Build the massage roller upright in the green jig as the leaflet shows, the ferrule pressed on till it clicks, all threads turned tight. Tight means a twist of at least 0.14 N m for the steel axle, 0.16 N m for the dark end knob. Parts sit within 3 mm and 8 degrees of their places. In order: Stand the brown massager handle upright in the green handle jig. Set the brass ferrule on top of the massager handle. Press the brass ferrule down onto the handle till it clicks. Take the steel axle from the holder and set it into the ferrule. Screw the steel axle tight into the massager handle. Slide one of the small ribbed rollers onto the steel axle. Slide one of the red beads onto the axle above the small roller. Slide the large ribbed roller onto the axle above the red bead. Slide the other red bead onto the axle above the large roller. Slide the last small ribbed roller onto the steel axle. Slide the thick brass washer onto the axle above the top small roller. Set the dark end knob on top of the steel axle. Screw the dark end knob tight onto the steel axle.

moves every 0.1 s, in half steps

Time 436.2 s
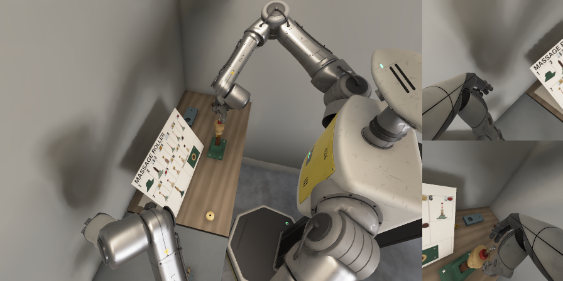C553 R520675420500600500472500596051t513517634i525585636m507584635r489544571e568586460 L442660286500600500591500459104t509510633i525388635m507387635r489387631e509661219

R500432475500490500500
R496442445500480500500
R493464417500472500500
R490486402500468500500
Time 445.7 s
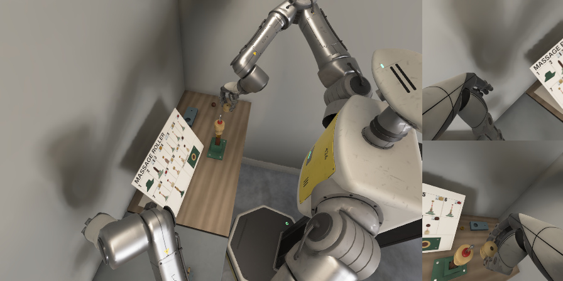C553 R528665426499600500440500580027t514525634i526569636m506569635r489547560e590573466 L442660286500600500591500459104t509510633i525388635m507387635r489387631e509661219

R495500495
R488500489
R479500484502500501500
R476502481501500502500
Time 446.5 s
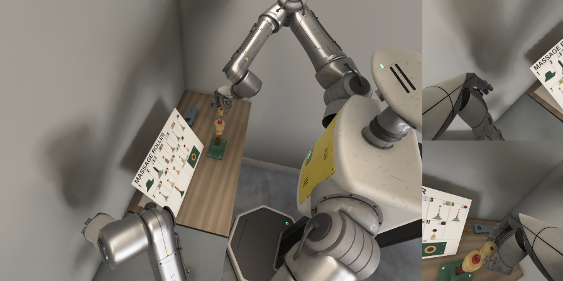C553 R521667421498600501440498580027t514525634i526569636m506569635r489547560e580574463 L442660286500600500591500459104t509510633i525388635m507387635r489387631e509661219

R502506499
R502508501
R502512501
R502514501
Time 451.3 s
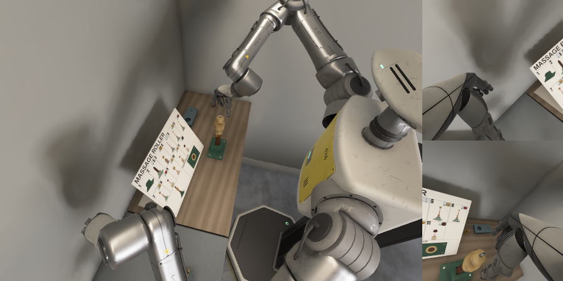C553 R521665421499600500440499580060t511502635i521603637m505554610r489543571e581573462 L442660286500600500591500459104t509510633i525388635m507387635r489387631e509661219

Rm501494472
Rm500499488
Rm500499494
hold
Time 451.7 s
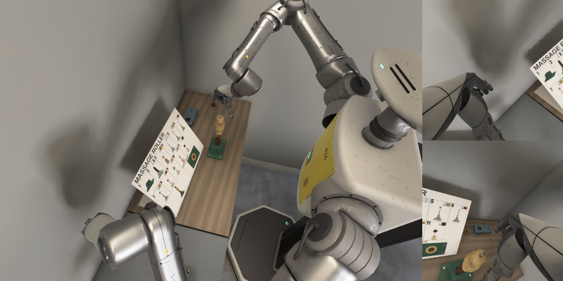C553 R521665421499600500440499580074t509490633i516612634m506548582r489543571e581573462 L442660286500600500591500459104t509510633i525388635m507387635r489387631e509661219

hold
hold
R482500512498496499500t501505501i500493501
R458500526498490499500t501508501i500490501
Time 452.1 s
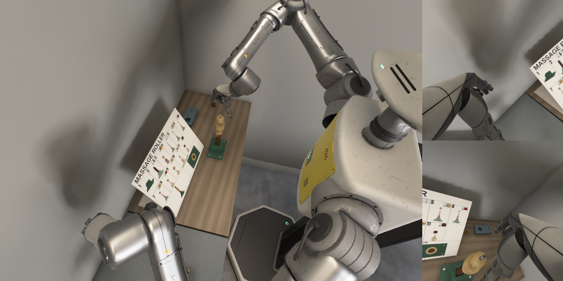C553 R518665423499600499439500579068t509493634i516607635m506547581r489543571e581573463 L442660286500600500591500459104t509510633i525388635m507387635r489387631e509661219

R436498541500484500500t502511501i500488501
R423500550500480500500t502510500i500490500
R415512554500478500500t502510499i500490497e491516502
R418526553499476502500t502510495i500490493
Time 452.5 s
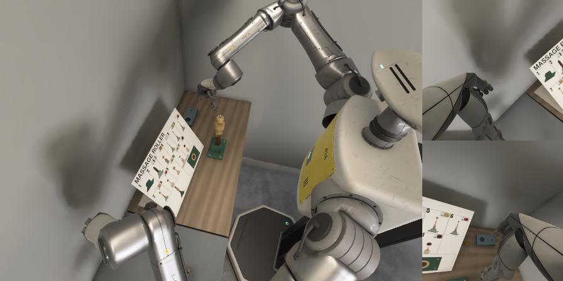C553 R501667433501600499428501569047t511507633i517592634m506547581r489543571e581576464 L442660286500600500591500459104t509510633i525388635m507387635r489387631e509661219

R433554542501476502500t503510492i500490490
R452582533501476502500t502509490i500491491
R465598524499476502500t502509493i500496495
R469602523499478502500t501503496i500496498
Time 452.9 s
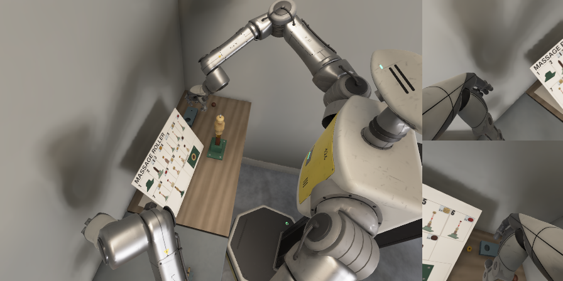C553 R491682439501600499418502558030t514518623i517582623m506547581r489543571e576586464 L442660286500600500591500459104t509510633i525388635m507387635r489387631e509661219

R470602521501478504500i500497500e468564498
R470602521501478504500t500500499i500497500e465566493
R468600519499478502500t500502500e464566488
R470602521499478502500t501504500
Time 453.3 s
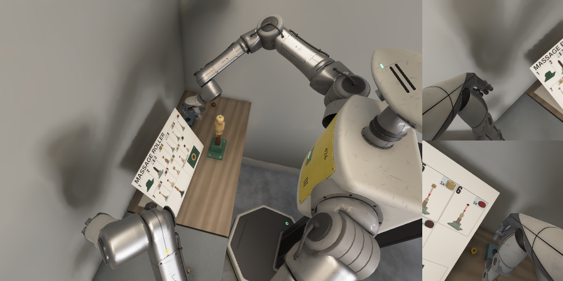C553 R484703443501600499410501544028t515519622i517579623m506547581r489543571e569598463 L442660286500600500591500459104t509510633i525388635m507387635r489387631e509661219

R470600521499478502500t500502500i500497499m500500499
R470598519501478502500t501509498i502489497m500500497r500500497
R475586518501482504500t500501500i500500501m500499500r500500499
R479572515499484504500t500500501m500500501r500500501
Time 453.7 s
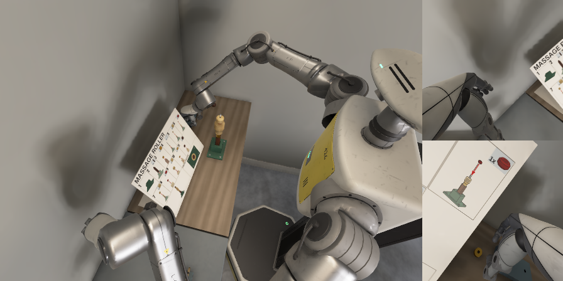C553 R477725448501600500404501529020t516525621i518574623m506547579r489543570e562613459 L442660286500600500591500459104t509510633i525388635m507387635r489387631e509661219

R487552511499488502500
R490532506501492502500r500500501
R495516503
hold
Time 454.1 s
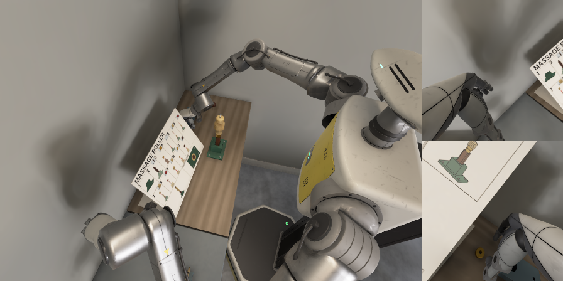C553 R475731449501600500403501524023t515523622i517578624m506547580r489543572e559619456 L442660286500600500591500459104t509510633i525388635m507387635r489387631e509661219

hold
hold
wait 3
R505498497
hold
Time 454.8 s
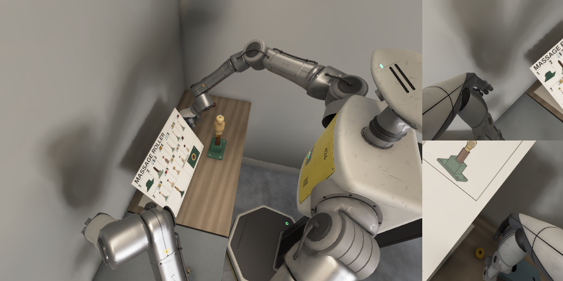C553 R474731449500600500403500524023t515523622i517578624m506547580r489543572e559619456 L442660286500600500591500459104t509510633i525388635m507387635r489387631e509661219

R507498498
hold
hold
R503518495
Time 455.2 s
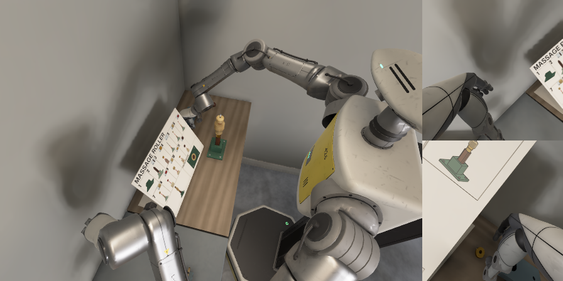C553 R475731449500600500403500524023t515523622i517578624m506547580r489543572e559619456 L442660286500600500591500459104t509510633i525388635m507387635r489387631e509661219

R503538490
R501548488
R501548490
R502538492
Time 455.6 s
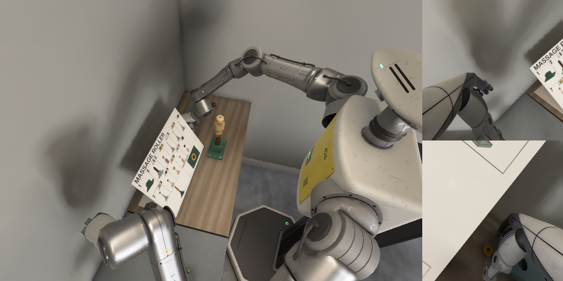C553 R474741447501600500403501524023t515523622i517578624m506547580r489543572e557626453 L442660286500600500591500459104t509510633i525388635m507387635r489387631e509661219

R505528497499500502500
R504512499
R507506498i500501500
hold
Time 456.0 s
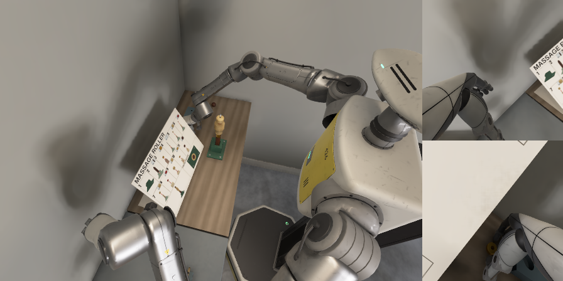C553 R474744447499600500403500524023t515524622i517577623m506547580r489543572e557630452 L442660286500600500591500459104t509510633i525388635m507387635r489387631e509661219

Ri500501501
hold
Ri500502501
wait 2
Rt500503500i500498501
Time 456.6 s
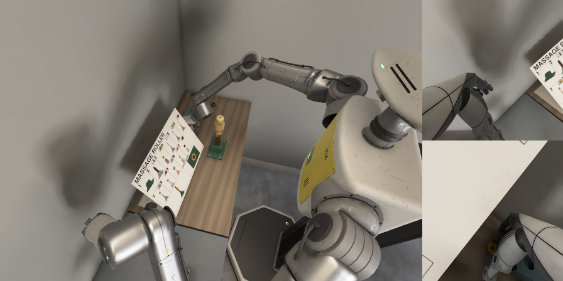C553 R474744447500600499403500524023t515524622i517577623m506547580r489543572e557630452 L442660286500600500591500459104t509510633i525388635m507387635r489387631e509661219

Rt501505500i500496501
hold
R507506498t501505500i501496500
Rt501504500i501496500
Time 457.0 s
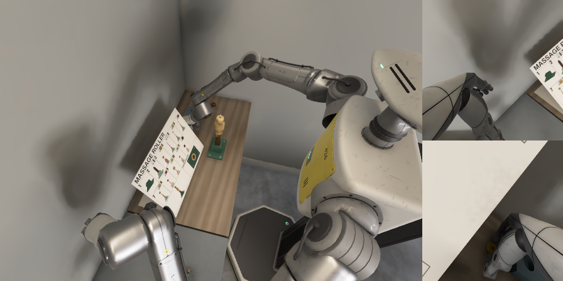C553 R474744447499600500403499524017t516529622i517575623m506547580r489543572e556630452 L442660286500600500591500459104t509510633i525388635m507387635r489387631e509661219

Rt501504500
Rt501504500i500496501
Rt501504500
Rt501504500i500496501
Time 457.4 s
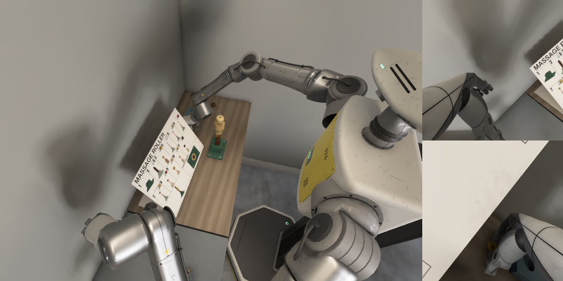C553 R474744447499600500403499524010t517533622i518572623m506547580r489543572e556630451 L442660286500600500591500459104t509510633i525388635m507387635r489387631e509661219

Rt500501500i500499500
Rt500503499i500497499m500500498r500500498
Rt500506498i501494498m500500496r500500497
R511494499t500506498i501493498r500500497
R509474498t500506499m500500497r500500497
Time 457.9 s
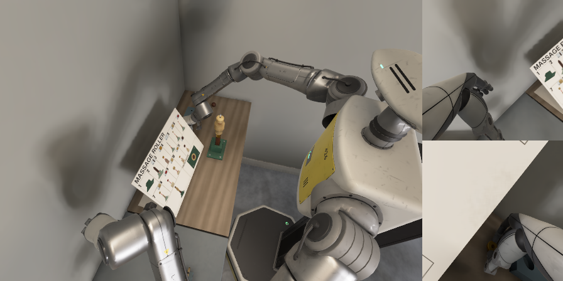C553 R474743447500600500403500524009t517534622i518571622m507547576r489543568e557630452 L442660286500600500591500459104t509510633i525388635m507387635r489387631e509661219

R509454496500498500500t500507498m500500497r500500497
R515440491t500507498i501493498m500500497r500500497
R524428488501494498500t500507498m500500497r500500497
R534414482501492498500t500507498m500500497r500501497
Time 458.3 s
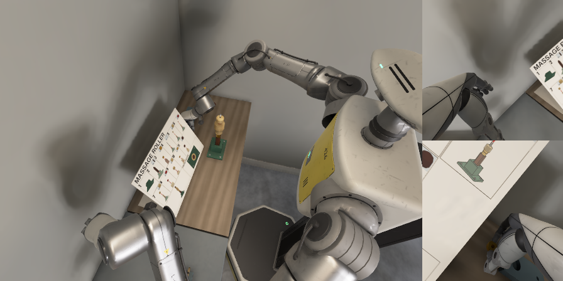C553 R476732446500600500402500522009t517534622i518571623m507547573r489543565e560620457 L442660286500600500591500459104t509510633i525388635m507387635r489387631e509661219

R539404479500490500500
R541400478498488499500t500507498m500500497r500501497e529414522
R541400476499488498500
R541398476499488498500t500507498m500501498r500501498
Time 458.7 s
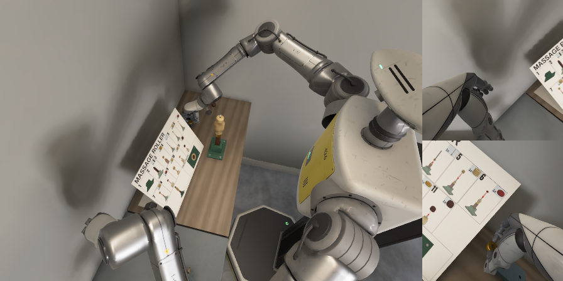C553 R484709441499600500401499513009t517534622i518571623m507547569r489545561e568603463 L442660286500600500591500459104t509510633i525388635m507387635r489387631e509661219

R543400476499488498500
R543400478499488498500
R541400478499488498500t500507498m500501499r500501500
R541398478499488498500t500507498
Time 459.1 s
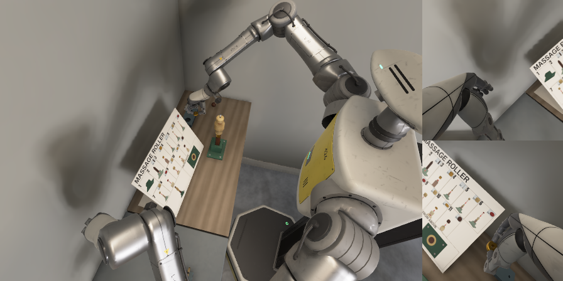C553 R492688437499600500400499505010t517534622i518571623m507549568r489546560e578587466 L442660286500600500591500459104t509510633i525388635m507387635r489387631e509661219

R541400476499488498500t500507498
R543402476499488498500t500507498e553440502
R556418477499488498500t500507498
R578446479499488498500t500507498
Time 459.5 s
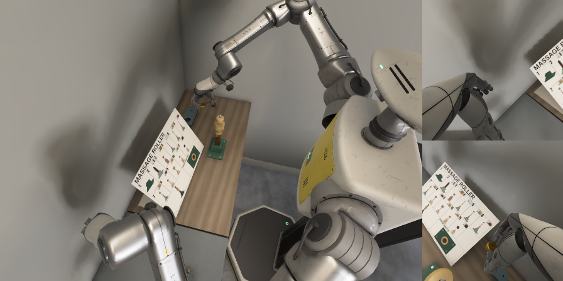C553 R500672433499600500400500497010t517534622i518571623m507549568r489546561e591574467 L442660286500600500591500459104t509510633i525388635m507387635r489387631e509661219

R588476482498488499500t500507498
R585496485498490499500t500507498
R567506489499492498500t500507498
R548508492t500507498
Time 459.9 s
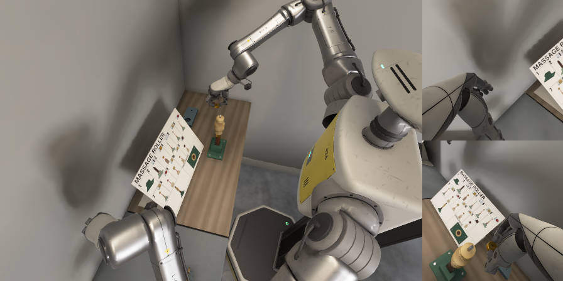C553 R516669430499600500400499490010t517534622i518571623m507549568r489546561e606573470 L442659286500600500591500459104t509510633i525388635m507387635r489387631e509661219

R528504495t500507498e512498501
R514500495500498500500t500507498
R505498497500498500500t500507498
Rt500507498
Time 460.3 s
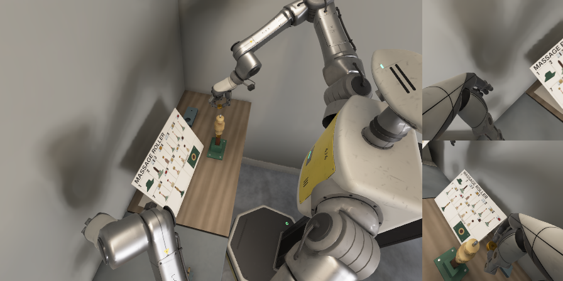C553 R520670430500600500401500489010t517534622i518571623m507549568r489546561e608573470 L442660286500600500591500459104t509510633i525388635m507387635r489387631e509661219

Rt500507498
Rt500507498
Rt500507498
Rt500507498
Rt500507498
Rt499507498
R503500495t499507498
R505500487t499507498
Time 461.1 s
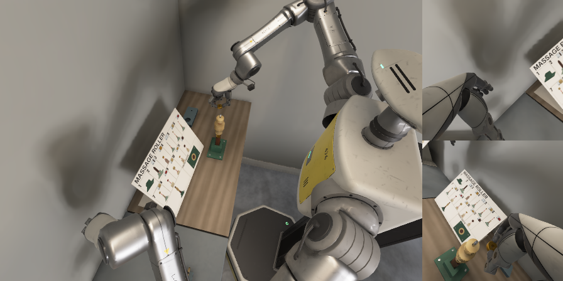C553 R520670429500600500401500489010t517534622i518571623m507549568r489546561e608573470 L442660286500600500591500459104t509510633i525388635m507387635r489387631e509661219

R506498477t499507498
R506500469501500498500t499507498
R507502467t499507498
R506502470t499507498
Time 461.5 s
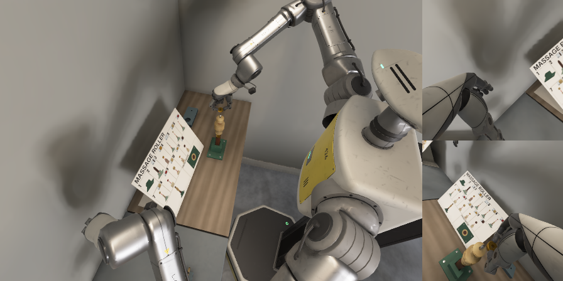C553 R521670424501600500401501489010t517534622i518571623m507549568r489546561e605573469 L442660286500600500591500459104t509510633i525388635m507387635r489387631e509661219

R506502479t499507498
R505504489t499507498
R503506497t499507498
R502506499498500499500t499507498
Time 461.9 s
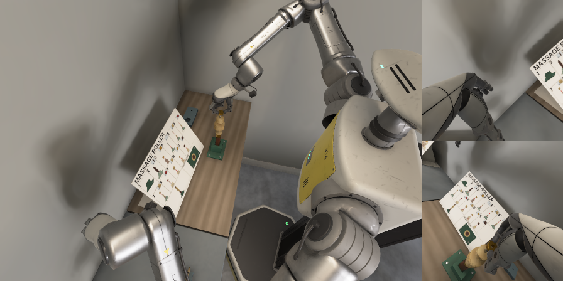C553 R521672421501600500401501489010t517534622i518571623m507549568r489546561e603573469 L442660286500600500591500459104t509510633i525388635m507387635r489387631e509661219

R502508499t499507498
R502510499t499507498
R502510499t499507498
Rt499507498
